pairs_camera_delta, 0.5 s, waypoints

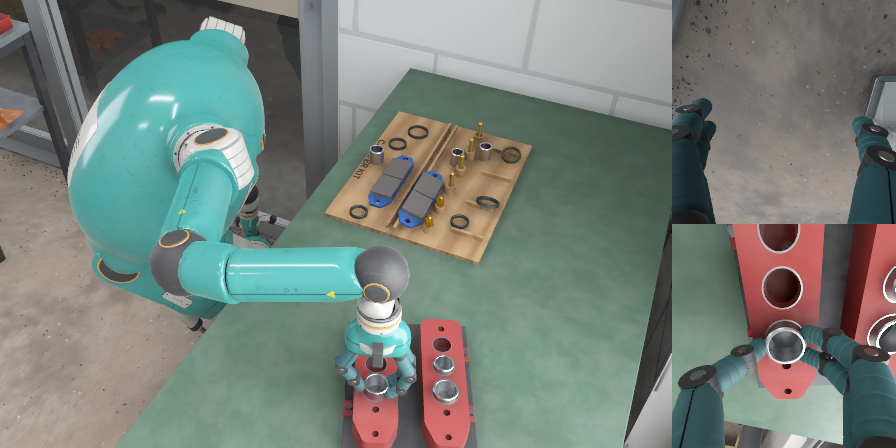R 59 237 1059, 1 74 67, 100 3 -5, 29, tips 0 -24 145, 12 24 147, -12 22 146. L -265 77 2266, 0 73 68, 7 68 -73, 126, tips 0 75 145, 12 -74 147, -12 -74 147. Base. Camera 1812, 0 -73 -68

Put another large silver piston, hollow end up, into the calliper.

R: position x=-1 y=-9 z=-8 rotation rx=+0.5 ry=+0.0 rz=-0.1 grip=+7 thumb thumb_x=+0 thumb_y=-4 thumb_z=+0 index index_x=+0 index_y=+4 index_z=+0 middle middle_x=+0 middle_y=+4 middle_z=+0 | base forward=+0 left=+0 turn_left=+0.0
